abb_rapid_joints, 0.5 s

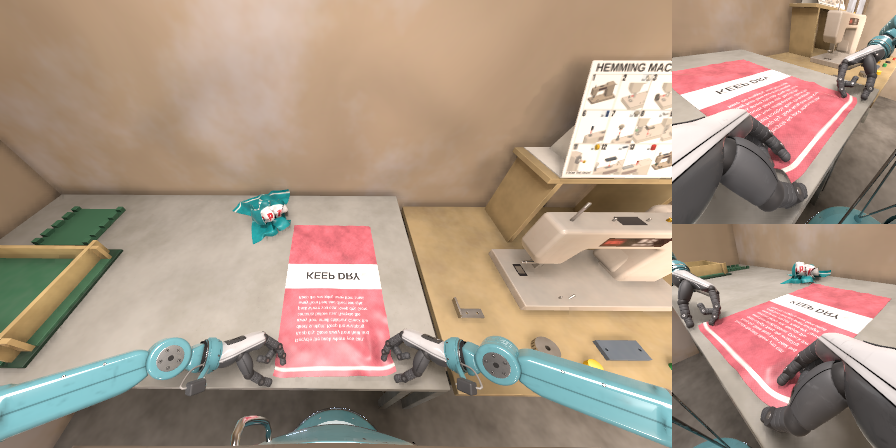R joints 18 61 -67 112 81 -16 8, 262 -132 -4, -36 57 -74, 88 47 -6, 19, tips 15 23 124, 17 70 125, 6 44 74. L joints 18 62 -67 110 95 -18 -7, 254 144 -4, -40 -56 -73, -86 51 7, 19, tips 15 -22 125, 16 -69 124, 6 -43 75. Torso joints 351. Base. Head 0 46. Camera 133 0 610, 70 0 -72, 0 -100 0
T_ROB_R: MoveAbsJ [18.4,60.6,-67.2,111.7,80.9,-16.4,7.8], vmax, fine, tool0;
T_ROB_R: g_MoveTo 19.2;
T_ROB_R: Set_thumb [15.2,22.5,124.2];
T_ROB_R: Set_index [16.5,69.9,125.4];
T_ROB_R: Set_middle [6.4,43.7,74.0];
T_ROB_L: MoveAbsJ [18.4,62.0,-67.1,110.4,95.2,-18.5,-7.0], vmax, fine, tool0;
T_ROB_L: g_MoveTo 18.8;
T_ROB_L: Set_thumb [15.1,-22.5,124.6];
T_ROB_L: Set_index [16.4,-69.4,124.4];
T_ROB_L: Set_middle [6.4,-43.1,74.6];
Set_torso [351.0];
Set_base [0.0,0.0,0.0];
Set_head [0.1,45.9];

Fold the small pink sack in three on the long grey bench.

T_ROB_R: MoveAbsJ [0.7,58.7,-53.6,108.8,117.1,-17.3,-41.0], vmax, fine, tool0;
T_ROB_R: g_MoveTo 20.1;
T_ROB_R: Set_thumb [15.4,22.2,124.2];
T_ROB_R: Set_index [14.7,71.6,125.5];
T_ROB_R: Set_middle [6.4,43.7,74.1];
T_ROB_L: MoveAbsJ [-0.3,59.3,-51.0,107.6,120.5,-20.8,-44.7], vmax, fine, tool0;
T_ROB_L: g_MoveTo 19.7;
T_ROB_L: Set_thumb [15.4,-22.8,123.9];
T_ROB_L: Set_index [15.1,-72.0,125.4];
T_ROB_L: Set_middle [6.4,-43.1,74.7];
Set_torso [350.0];
Set_head [0.3,45.8];
